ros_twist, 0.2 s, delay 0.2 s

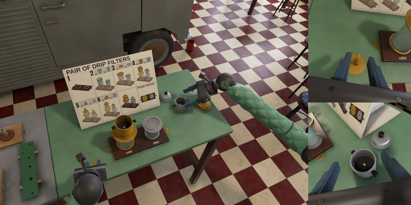R 837 -48 92, 22 74 -63, 96 -28 0, 84. L 578 431 93, 72 -1 -70, -1 -100 0, 33. Base. Camera 179 324 945, 60 -19 -78, -23 -97 5

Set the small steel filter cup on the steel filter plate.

right_twist: {linear: {x: 0.000, y: 0.000, z: 0.000}, angular: {x: 0.00, y: 0.00, z: 0.00}}
right_gripper: {position: 0.084}
left_twist: {linear: {x: 0.000, y: 0.000, z: 0.000}, angular: {x: 0.00, y: 0.00, z: 0.00}}
left_gripper: {position: 0.033}
cmd_vel: {linear: {x: 0.000, y: 0.000}, angular: {z: 0.00}}
